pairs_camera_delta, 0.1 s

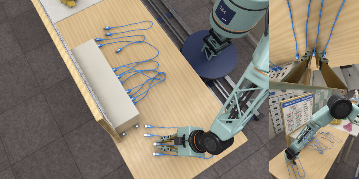R 137 273 1026, -48 27 84, -5 94 -33, 15. Camera 1093, -2 -33 -94

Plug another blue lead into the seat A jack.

position x=+9 y=-26 z=-11 rotation rx=-0.1 ry=-1.0 rz=-2.8 grip=-15
